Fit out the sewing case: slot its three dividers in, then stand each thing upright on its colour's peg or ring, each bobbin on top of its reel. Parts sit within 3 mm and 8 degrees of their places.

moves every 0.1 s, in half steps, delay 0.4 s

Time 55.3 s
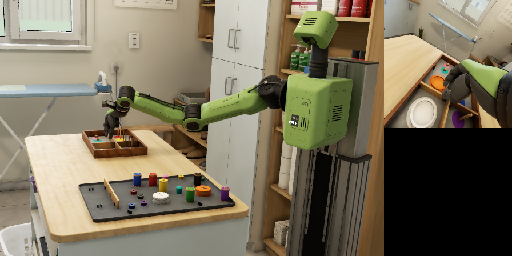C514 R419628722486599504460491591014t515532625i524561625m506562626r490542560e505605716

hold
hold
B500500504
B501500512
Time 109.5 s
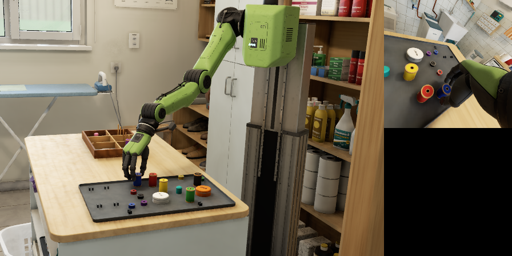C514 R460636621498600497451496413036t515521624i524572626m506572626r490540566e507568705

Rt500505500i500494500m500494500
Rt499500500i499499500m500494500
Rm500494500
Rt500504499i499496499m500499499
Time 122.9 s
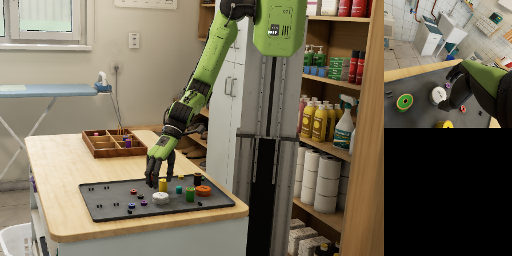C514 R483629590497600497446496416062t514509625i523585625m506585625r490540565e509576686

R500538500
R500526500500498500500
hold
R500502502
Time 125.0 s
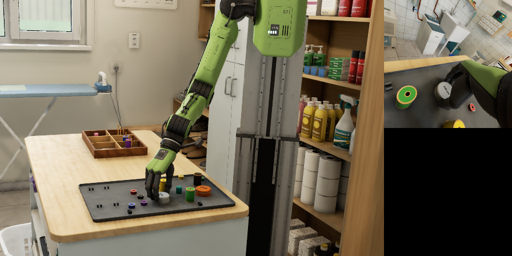C514 R483640590498600497447496415045t515514624i524575625m506573626r490540565e510576684

R480446508497504505500
R457438517492506508500r500501497
R424450530485506513500
R395470546482504516500
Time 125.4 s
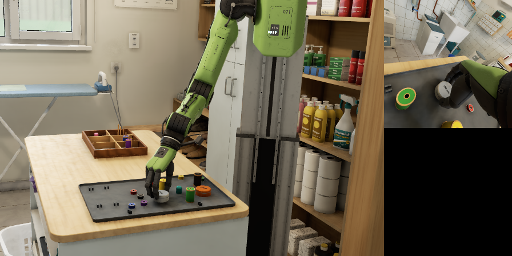C514 R483637590498600497447496415043t515516624i524575625m506574625r490540562e510576684

R384482560481500518500r500501498
R388486571484496517500
R396488581488490516500
R402488588493484515500t500515498r500501499
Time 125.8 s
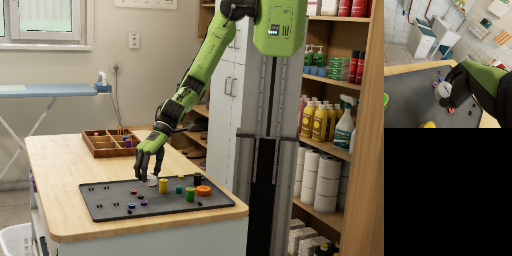C514 R470626594490599489444485418043t515516624i524575626m507573625r490541558e502574691

R408490598497478514500
R415490602500472508500
R424492608505468505500
R434492612510464500500
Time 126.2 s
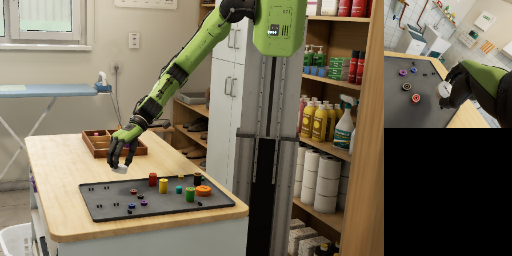C514 R446623610479595477451470418043t515516624i524575626m507573625r490542557e485564708

R443494616513464497500
R450494620515468495500
R460496624518472494500
R467496626518476494500
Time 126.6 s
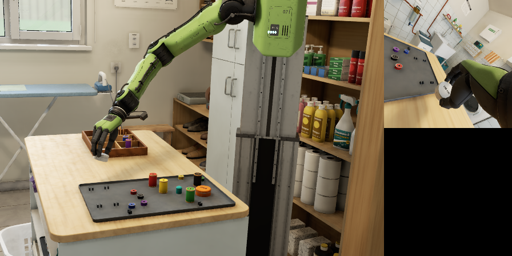C514 R428621632479594474472469409043t515516624i524574626m507573625r490543556e470544721

R479500629516482491500
R489504629514486491500
R499506631512492491500
R508508629510494490500
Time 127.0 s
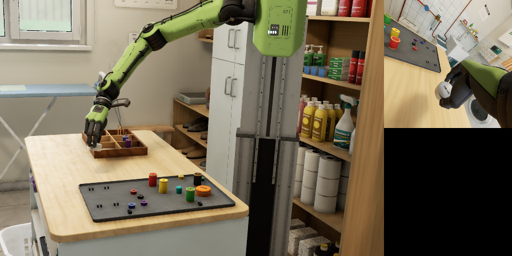C514 R417620659488598482493481402043t515516624i524574626m507573625r490543556e462528724

R515506624510498490500t502515497
R518508611510502492500
R512520573507512495500
R509534533502524498500
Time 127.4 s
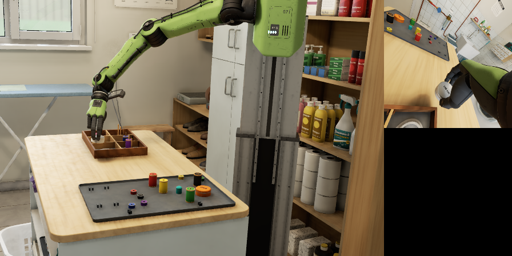C514 R415621687495599491501491400043t515516624i524574626m507573625r490543556e462525728

R505544507500532498500
R500546500502536500500
R500540498502532500500
R500532500500524500500
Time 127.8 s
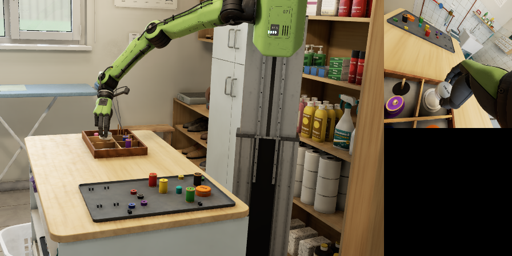C514 R418625708500600496496496400043t515516624i524574626m507573625r490543556e466526735

R500518500500514502500
hold
hold
hold
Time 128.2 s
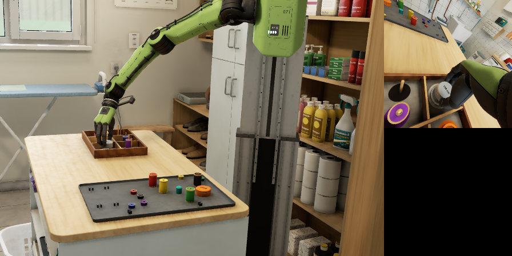C514 R418634708500600497472497404043t515516624i524574626m507573625r490543556e470533737

hold
R500500500498502500500
R500502500498504500500
R500502500496504499500
R500504500496506499500
R500506500498506500500
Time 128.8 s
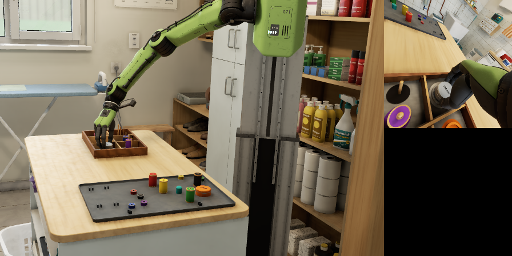C514 R418636708499600497468497405043t515516624i524574626m507573625r490543556e471535737

R500506498498506500500
R500506498498508500500
R500508500500508500500
R500510500500508500500
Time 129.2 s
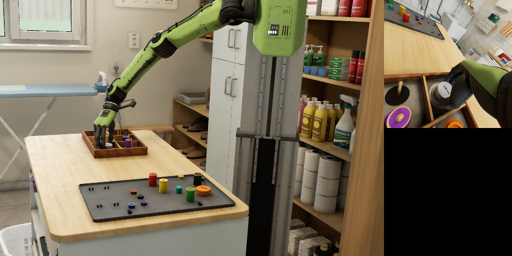C514 R418636708500600494465495406043t515516624i524574626m507573625r490543556e472536737

R500510500500508500500
R500506500
hold
hold
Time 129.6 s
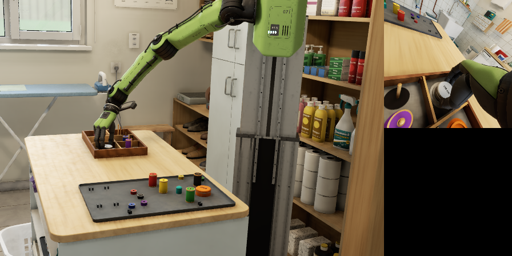C514 R418638708500600494460494408043t515515624i524574626m507573625r490543556e473538737

Rt501508499i500496499m500497499
R500500500t501500500i500500501m500499500
Rt500499500i500502500m500502500
R500498500500498500500t500498500i500503500m500503500
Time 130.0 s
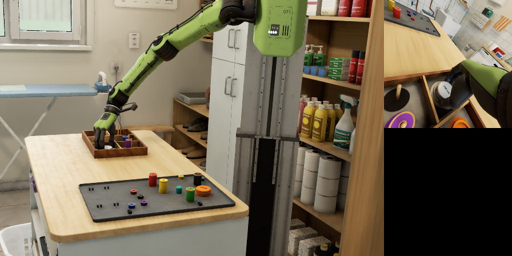C514 R418639708500600494457494410043t515515624i524574626m507573625r490543556e473539736

R500488500500492500500t500497500i500504499m500504500
R500472500500482500500t500495500i500507500m500507500r500499502
R500448500500466498500t500497500i500505500m500506500r500499505
R502428492500452498500t499500500r500499505
R514434458497450495500r500499506
R526450420491456494500r500499505
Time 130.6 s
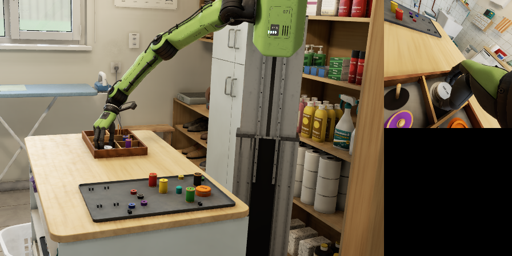C514 R418637708500600494461494408051t516512624i524578625m507577625r490543556e473538736

R534470395489466495500r500499504
R539486384485476501500
R542494380485482505500
R544496379484486509500
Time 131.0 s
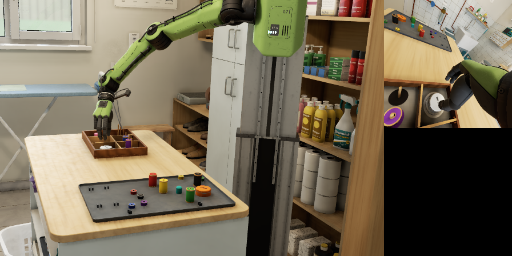C514 R420624702504600493493493400056t515511624i524582626m507582625r490541563e466528735

R544500379485492513500
R542502378486498517500
R542502378487506522500
R544502379489516522500
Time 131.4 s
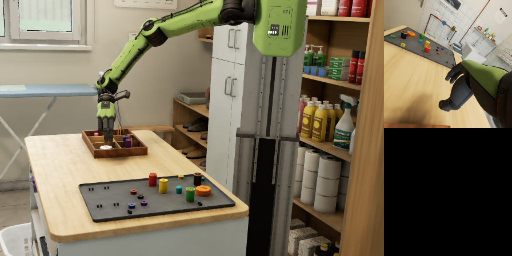C514 R428621677505599484511483402056t515511624i524582626m507582625r490540566e462524729

R546504379489528520500
R546506379488540518500
R544506377488548508500
R543508374490552498500
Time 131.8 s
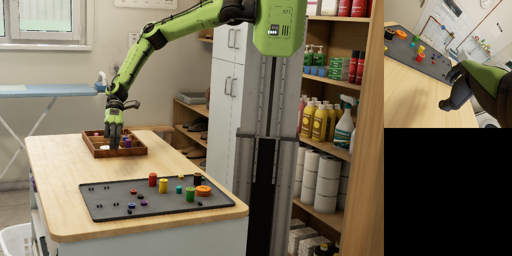C514 R437622650492596474513475404056t515511624i524582626m507582625r490540566e463528727

R541510372496552491500
R540510370504548484500
R538510369511544478500
R535510373514538473500
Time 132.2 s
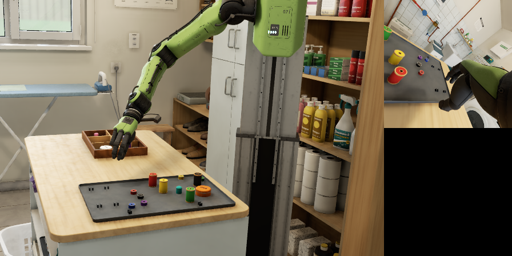C514 R447622624475592472486467407056t515511624i524582626m507582625r490540566e473546724

R533512380517530471500
R528514394516524473500
R522512423511516478500
R513512454507508487500
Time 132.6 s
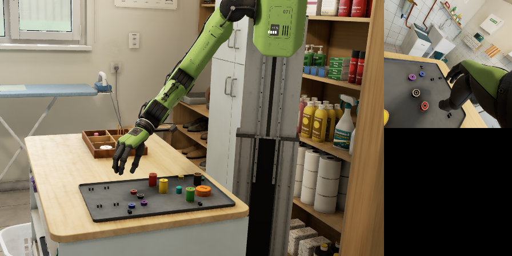C514 R456625597479597484451476416056t515511624i524582626m507582625r490540566e491569700

R504508482503504495500
hold
hold
hold
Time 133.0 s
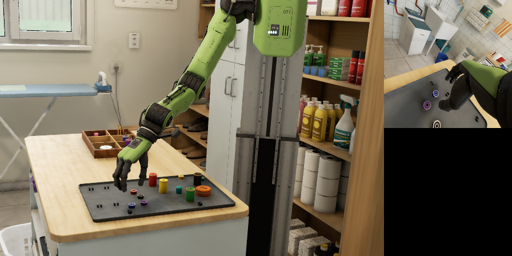C514 R463628577496600497435495424056t515511624i524582626m507582625r490540566e502568669

hold
R498514500t500505501i500496500m500496500
R498530500500498500500t500513501i500488500m500488500
R498544500498496500500t500508500i500491500m500492500
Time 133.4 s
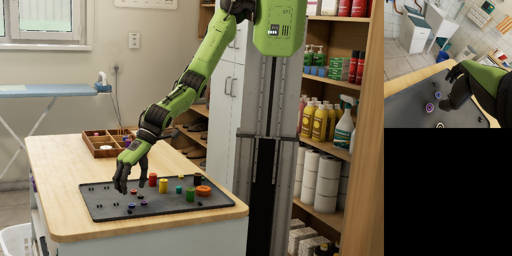C514 R463629576497600498434497425056t515511624i524582626m507582625r490540566e503567664

R496550499498496500500t501508499i499496499m500497499
R498544502t500502500i500497500m500497500
R500528500500498500500t500504499i500496499m500497499
R502514500t501513497i499491498m499492498r500500498
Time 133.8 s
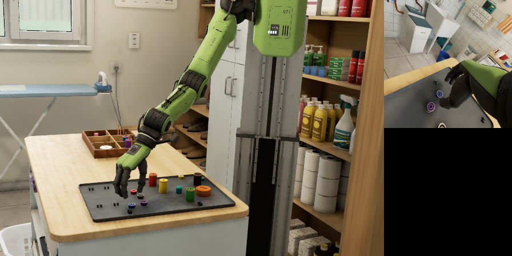C514 R462633576498600498435497424041t515518625i524575626m507575625r490540566e503566663

Rt500502500i500499500m500499500r500500501
Rt501508499i500497500m500496500r500500499
Rt499494502i501503502m500502502r500500501
Rt500500501i500498501m500498501
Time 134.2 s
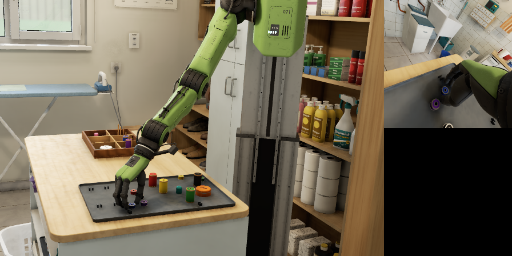C514 R462642576498600498437497422031t515524624i524570625m507571625r490540566e504564659

Rt499501501i500496501m500496501r500500501
Rt500504500i500494500m500495500
Rt500505500i500493500m500494500
Rt500504500i500493500m500494500
R500500500t500499500i500498499m500495500
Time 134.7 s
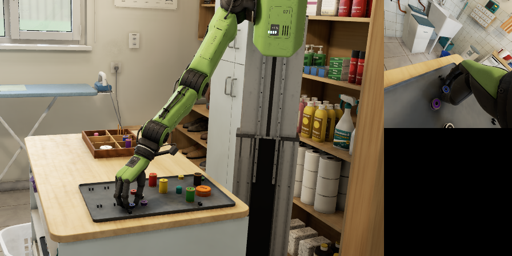C514 R462642576498600497437497422026t515527624i524568626m506568625r490540565e504564658

Rm500494500
Rm500494500
R500500500m500494500
Rt500506499i499498500m500499499
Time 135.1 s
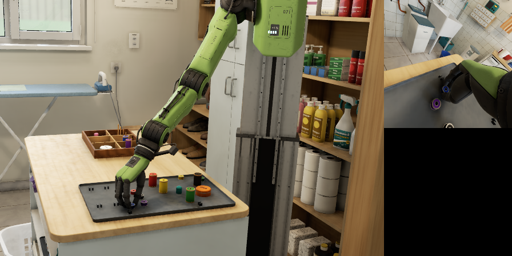C514 R462642576498600497437497422015t515531625i524562626m506561626r490540566e504564658

R500498500t500510498i499497499m500499498r500500497
R500488500
R498472500500502500500i500496499m500497498r500500497
R493448505500506502500t501505499r500500497
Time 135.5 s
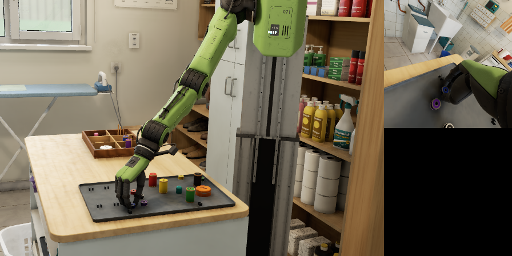C514 R462642576498600497437497422015t515528625i524561625m506555626r490540566e504564658

R481434512497508505500
R444448530491508512500r500501498
R409474549486506517500t501507498r500501498
R393486564483504519500t501508498
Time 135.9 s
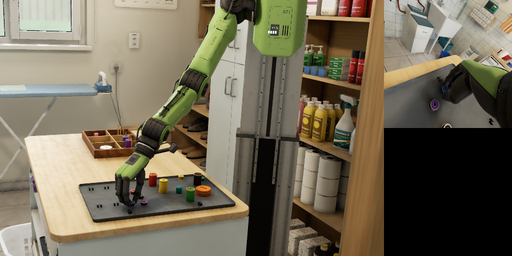C514 R462639576498600497436497423013t515531624i524561625m507557626r490540563e503565660

R395488573483500521500t501506498i499497499
R403488585485496521500
R411488593489494520500
R422490601492488519500
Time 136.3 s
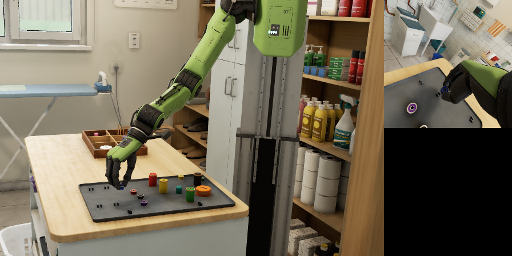C514 R450628582490599492433487427013t515531625i524560625m507557625r490541560e497566671

R429490607494482517500
R439492613499478514500
R451492618501472513500
R464494623506466510500
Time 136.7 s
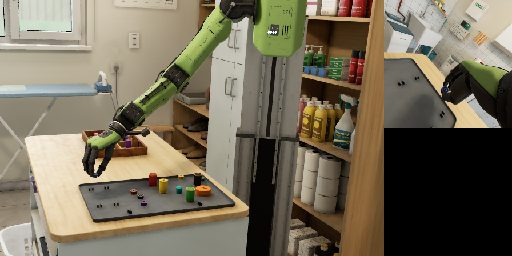C514 R428626599476595481438470428013t515531624i524560625m507557625r490541559e485564689

R476494626511462507500
R490492627514458501500t501507499i499496499
R500492627517456498500t501508499
R509494625519458496500t501508498r500501499
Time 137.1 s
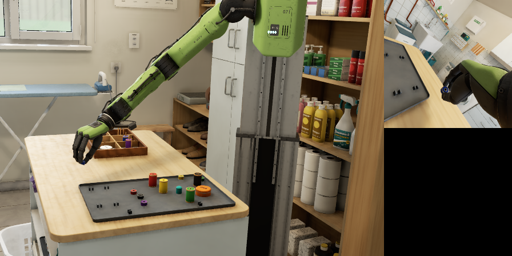C514 R415624622469592474455462419013t515531624i524560625m507557625r490541559e474554709

R512496626520460494500r500501498
R519496625520464492500i500495499
R523498624518470492500
R525500623516474491500
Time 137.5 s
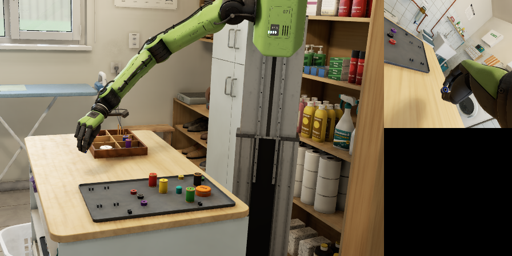C514 R411623650475593475483470406013t515531625i524560625m507557625r490541559e466538722

R529502624514478491500
R534504623512484491500
R540506622510488490500
R544506621510490492500
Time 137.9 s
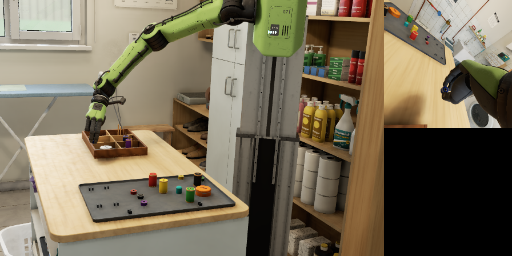C514 R415622677486597483508484402012t515531624i524560626m507557625r490542557e463528728

R545506617508494492500
R546504607508496494500t500507499
R544502594506498493500t500505499i499496498m499498499r500500501
R535498573503498495500
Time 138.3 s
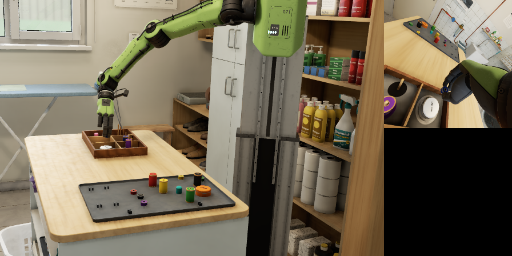C514 R421623704494599491520492402012t515531624i524560626m507557625r490542557e465526735

R525498551503500497500t501506499i499497499r500499502
R513498525
R505500507
hold
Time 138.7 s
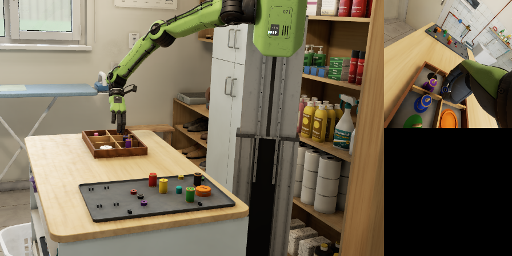C514 R431624728499600495523496403013t514530625i524560626m507557625r490542558e470526743

hold
hold
R500498498502502498500
R500500498502504498500
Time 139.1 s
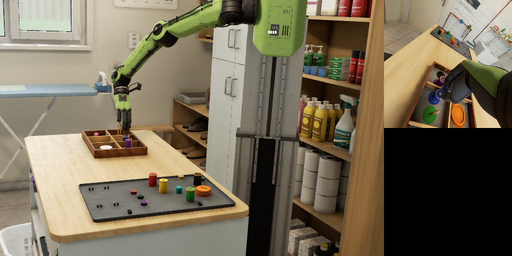C514 R434624735501600497523496403013t514531625i524560626m506557625r490541559e472526745

R500500500502504498500
R500500500500504498500
R500500500500506498500
R500500500503506497500
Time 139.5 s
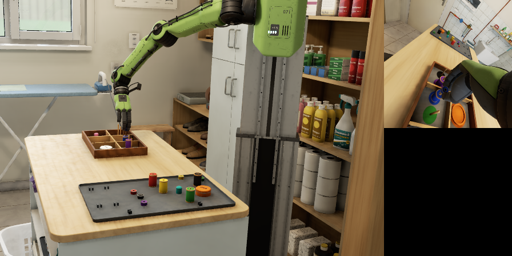C514 R434624735501600498522497403013t514531625i524560626m506557625r490541559e472526745

R500500500503504497500
R500500498502504498500
R500502500500506498500
R498500500500506498500
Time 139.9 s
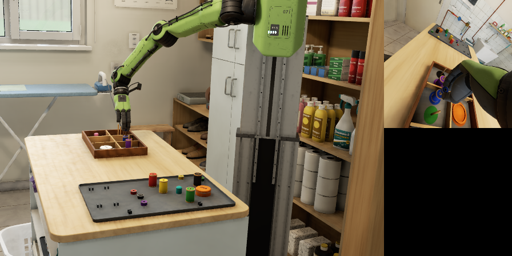C514 R434625735503600498519498402013t514531625i524560626m506557625r490541559e472526745

R500500500503506497500
R500500500503506497500
R500502500503508497500
R498502500502508498500
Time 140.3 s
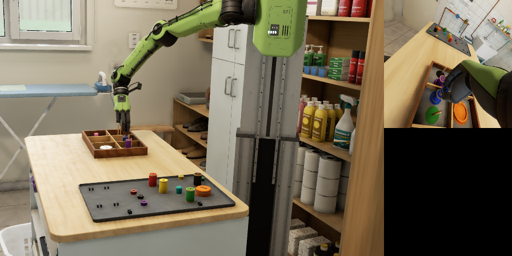C514 R434625735505600500515499401013t514531625i524560626m506557625r490541559e472526745

R500502500502506498500
R500502500500506498500
R500504500500508498500
R500506500500508498500
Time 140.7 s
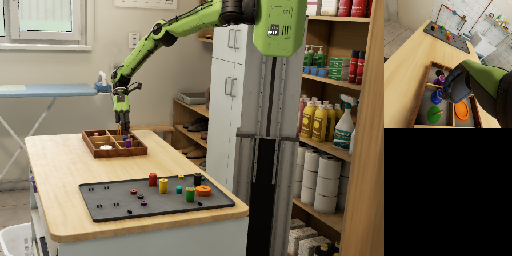C514 R434625735508600501510501400013t514531625i524560626m506557625r490541559e472525745

R500508500500508500500
R500510500500508500500
hold
Rt502507498i499496499m500499500
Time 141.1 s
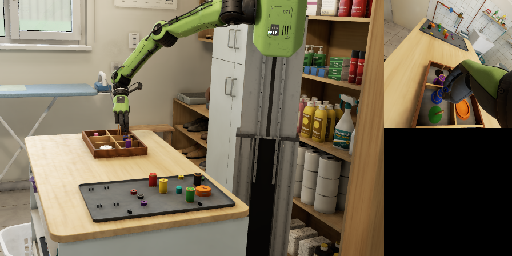C514 R434626735509600502505501400013t514531625i524560626m506557625r490541559e472526745

Ri499495499m500498500
Rt502508498r500500499
R502502500t502510498i499493498m500496499
R502508500500506500500t502516495i498490496m500493497r500501499
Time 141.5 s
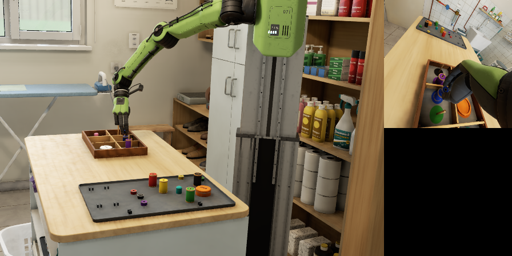C514 R434627735509600501500501400013t514531625i524560626m506557625r490541559e473527746

R502514500500512500500t503520493i498488495m500491496r500501498
R502520500500514500500
R502522500500516500500
R502524500500516500500t504520493r500501499
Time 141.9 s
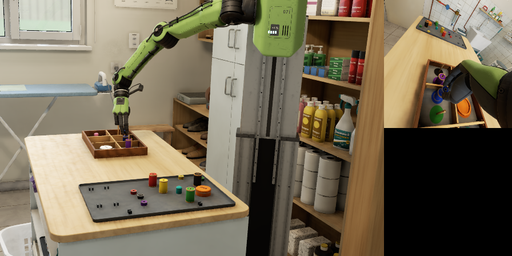C514 R434627735509600501500501400012t515531625i524560626m506557626r490542559e473527746

R502520500500512500500
R503506503500500500500t503521493i498491497m499492496
R503496503500490500500
R502496500500490500500
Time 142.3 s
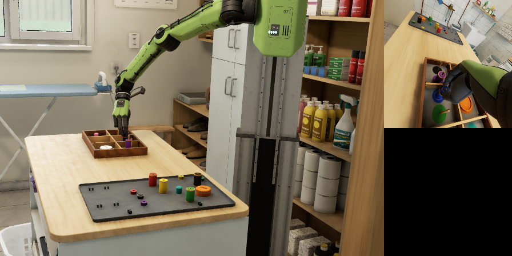C514 R434631735509600500489502401010t514532624i524559625m506556625r490542557e474530746

R502496500
Rt502517494
Rt502515495i498491497m500493496r500500499
Rt502517495i498490497m500491496
